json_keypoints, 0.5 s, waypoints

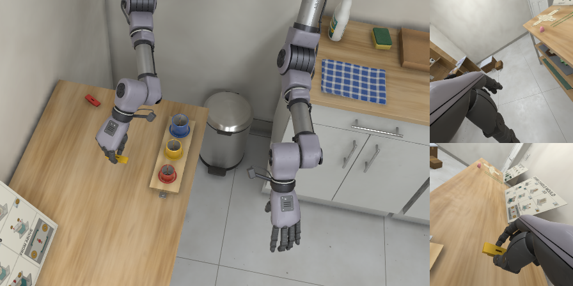R 294 -383 122, -1 0 -100, 77 -63 0, 6, tips 14 32 124, 22 61 125, 5 44 63, -12 43 56, -28 39 51. L 621 29 202, 0 0 -100, -100 0 0, 96, tips 15 12 123, 26 -105 124, 5 -106 125, -16 -106 122, -40 -102 103. Base. Camera 1185 -339 1452, -56 16 -81, 15 98 10
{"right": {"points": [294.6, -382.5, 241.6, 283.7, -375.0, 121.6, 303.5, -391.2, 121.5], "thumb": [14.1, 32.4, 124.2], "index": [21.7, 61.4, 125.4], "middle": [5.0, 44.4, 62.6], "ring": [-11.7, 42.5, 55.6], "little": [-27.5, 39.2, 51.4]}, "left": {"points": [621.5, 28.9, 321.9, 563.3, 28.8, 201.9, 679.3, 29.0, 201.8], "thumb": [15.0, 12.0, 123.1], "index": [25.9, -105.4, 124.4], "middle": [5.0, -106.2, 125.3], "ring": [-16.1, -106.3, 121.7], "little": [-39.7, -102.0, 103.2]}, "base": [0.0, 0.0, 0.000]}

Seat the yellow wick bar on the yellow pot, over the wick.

{"right": {"points": [274.2, -316.5, 245.1, 264.2, -315.4, 125.1, 284.2, -317.0, 125.1], "thumb": [16.0, 43.2, 121.3], "index": [20.9, 50.8, 122.3], "ring": [-11.6, 42.1, 55.9], "little": [-27.4, 39.7, 51.0]}, "left": {"points": [621.4, 28.9, 322.0, 563.4, 28.8, 202.0, 679.4, 29.1, 202.0]}}
